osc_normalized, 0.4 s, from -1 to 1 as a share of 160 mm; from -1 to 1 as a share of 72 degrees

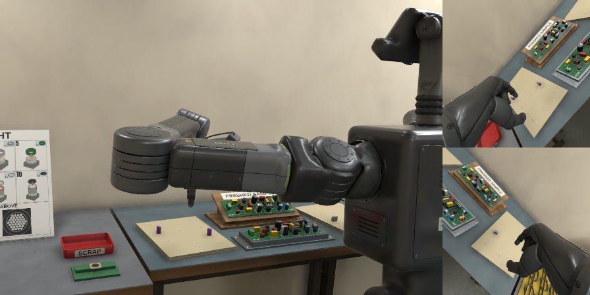R 444 -241 945, 0 0 -100, 97 25 0, 24, tips 15 19 124, 15 74 125, 6 43 74, -10 40 66, -21 39 59. L 435 337 945, 0 0 -100, -96 26 0, 24, tips 15 -20 124, 15 -74 126, 6 -43 74, -10 -41 66, -22 -40 59. Camera -658 727 1301, 90 -38 -19, -38 -92 6

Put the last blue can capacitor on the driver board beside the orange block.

done
